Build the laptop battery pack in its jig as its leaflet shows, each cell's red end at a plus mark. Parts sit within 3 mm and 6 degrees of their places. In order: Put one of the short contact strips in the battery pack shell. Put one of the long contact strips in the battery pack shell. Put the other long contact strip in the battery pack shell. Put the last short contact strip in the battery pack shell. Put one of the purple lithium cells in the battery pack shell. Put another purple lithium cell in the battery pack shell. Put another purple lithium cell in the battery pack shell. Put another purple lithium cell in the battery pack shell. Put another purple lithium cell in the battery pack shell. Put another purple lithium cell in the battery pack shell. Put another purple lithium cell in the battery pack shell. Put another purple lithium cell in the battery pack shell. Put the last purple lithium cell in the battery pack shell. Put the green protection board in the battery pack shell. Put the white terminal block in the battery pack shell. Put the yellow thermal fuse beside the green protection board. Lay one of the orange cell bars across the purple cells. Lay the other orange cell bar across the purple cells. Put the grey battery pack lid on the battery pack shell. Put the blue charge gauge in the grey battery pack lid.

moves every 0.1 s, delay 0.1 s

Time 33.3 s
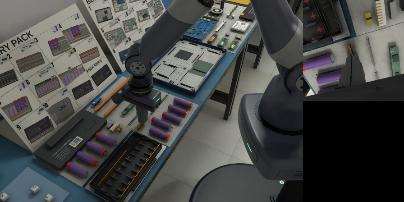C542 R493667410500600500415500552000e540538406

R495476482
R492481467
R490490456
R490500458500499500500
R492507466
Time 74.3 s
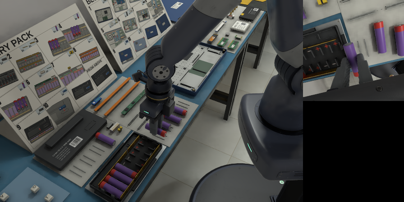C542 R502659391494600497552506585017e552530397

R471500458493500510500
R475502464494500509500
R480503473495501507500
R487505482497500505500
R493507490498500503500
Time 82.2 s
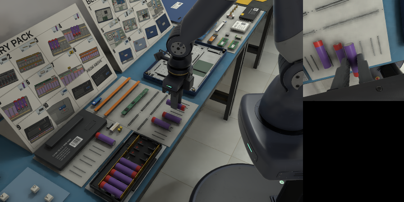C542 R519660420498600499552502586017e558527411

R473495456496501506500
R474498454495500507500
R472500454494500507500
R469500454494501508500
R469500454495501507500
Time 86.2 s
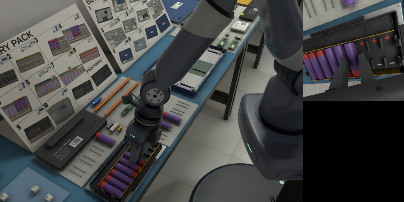C542 R489666373476596484550526583021e544536390

R494480511502500497500
R483480520504500494500
R469487527506500490500
R461494531508500488507
R461499530508500488500
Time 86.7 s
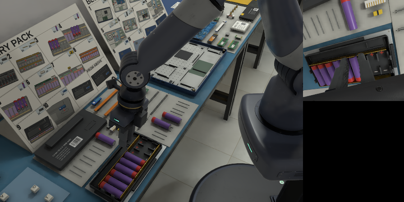C542 R479658382487599491552515584021e544535394

R467502526507500490500
R477504519504500494500
R485505513502500497500
R493504507
R497503502501499500500
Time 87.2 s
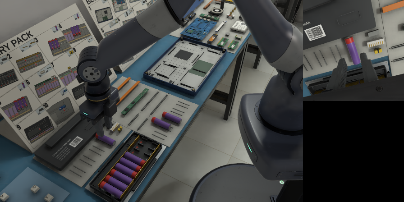C542 R465660393500600499553500585028e531547397

hold
hold
hold
hold
R501503500
R501508500
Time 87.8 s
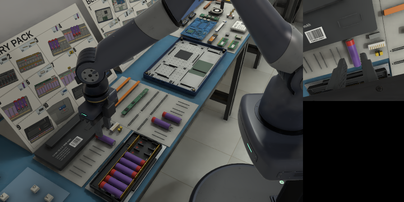C542 R465660393500600500552500585028e530548397

R501513500
R501516501
R502514501
R502509501
R501505500
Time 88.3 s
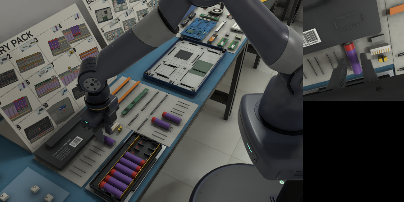C542 R465667393500600500552500585028e527551397

R500502500
R500501500
hold
hold
R501499500500500500472
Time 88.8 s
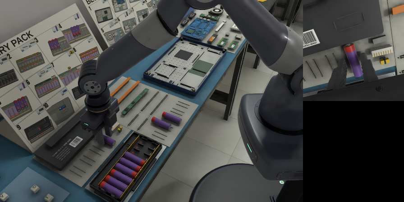C542 R465669393500600500552500585028e526552397

hold
hold
hold
R501499501
R501494500
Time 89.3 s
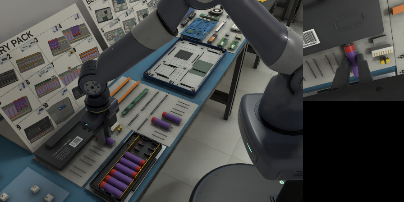C542 R465669393500600500552500585017e526552397

R501488499
R506480497499500502500
R513475494497500504500
R525477486495500507500
R534485480494501509500
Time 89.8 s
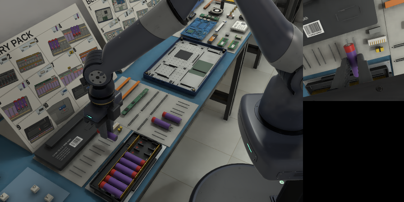C542 R468660391496600497552504585017e532546397

R537493478493501510500
R536499480493500510500
R532502482494500508500
R527504486495500506500
R519506491497500504500
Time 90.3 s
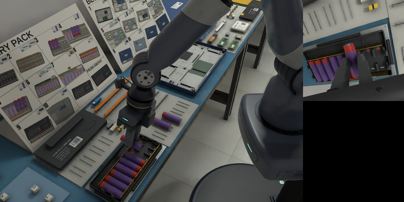C542 R487658380479597486551523583017e547533395

R511506496
R505505498
R502504499
hold
hold
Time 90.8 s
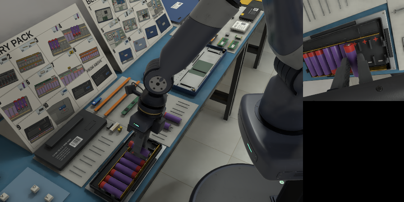C542 R491662378477596484550526583017e548533394

hold
R500501501
R500504502
R500506502
R501506501
R502506500
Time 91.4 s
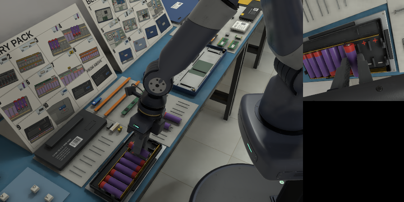C542 R491663378476596484550526583017e547534394

R501504500
R500503499
R501503499499501500500
hold
R501501500500500500500
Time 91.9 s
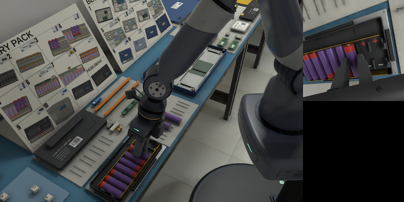C542 R491666378477596484550526582017e545535393

R501501500
R500501500500500500515
R500501500500500500504
R501500501
R503494502
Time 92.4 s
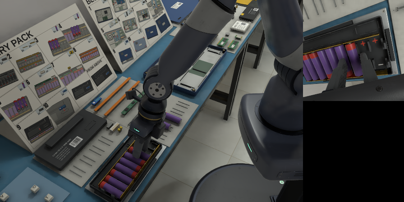C542 R491666378477596484550526582028e544535393

R505488506
R511481516502500498500
R518479529504501494500
R523484542506502490500
R525492549508502488507
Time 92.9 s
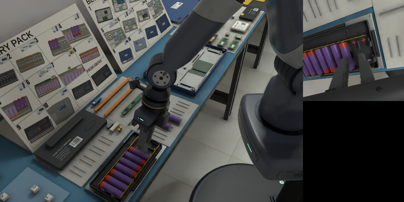C542 R496659384480597487552521583021e552530396

R522498548508501488500
R519502542506501490500
R514506531505501493500
R509507519503500496500
R505506510
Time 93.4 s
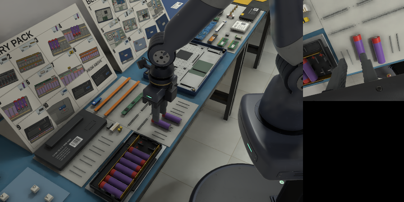C542 R506658407498600499556502583028e554529404

R502504505
R501502502
hold
hold
R500504500
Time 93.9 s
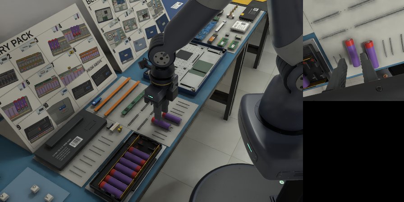C542 R507660409500600500556500583028e552530405

R501509499
R501514499
R501516499
R500514500
R501510500
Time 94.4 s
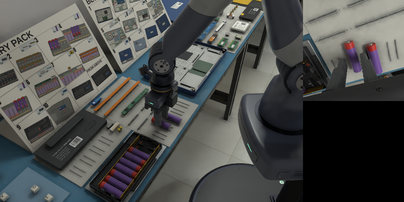C542 R508667409500600500556500583028e548533406

R500506501
hold
R500500500
R500500500500500500472
hold
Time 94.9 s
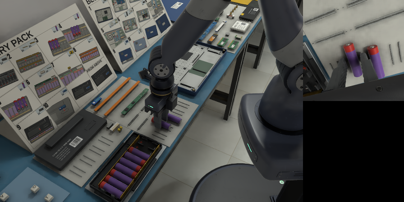C542 R507669409500600500556500583028e545535406

hold
hold
R501498500
R501492500
R499485499
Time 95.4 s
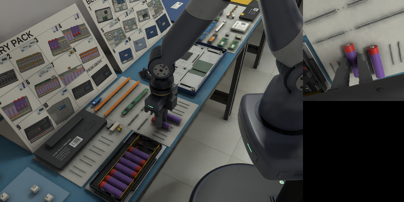C542 R507669409500600500556500583017e545535406

R495476491499500503500
R490471479497499506500
R485478465494498510500
R479490454491498513500
R479499455491499512500
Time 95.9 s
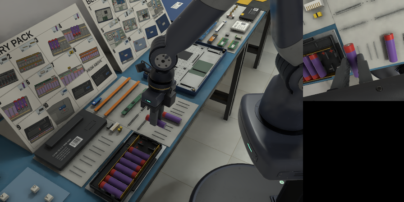C542 R502658398489599494554511584017e554529402

R482503462493499510500
R488506475495499507500
R493508486
R496507494
R498505499
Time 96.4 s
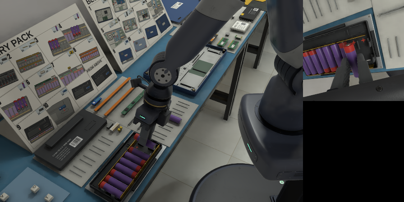C542 R495660382477596485550525583017e551531396

hold
hold
R500499501500500501500
hold
hold
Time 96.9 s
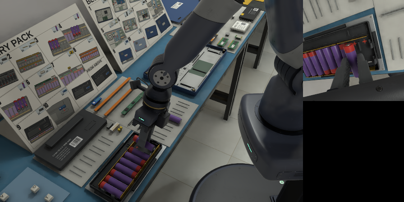C542 R494661382476596484550526583017e550531396

R501502501
R501505501499501499500
R501507501
R500507501
R500506500
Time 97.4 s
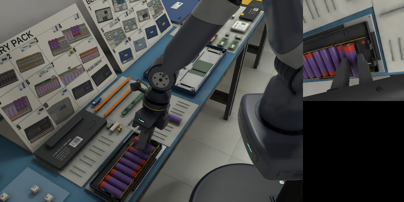C542 R494664383477596484551526582017e548533396

R500505500
R501504500
R502503500
R502502500
hold
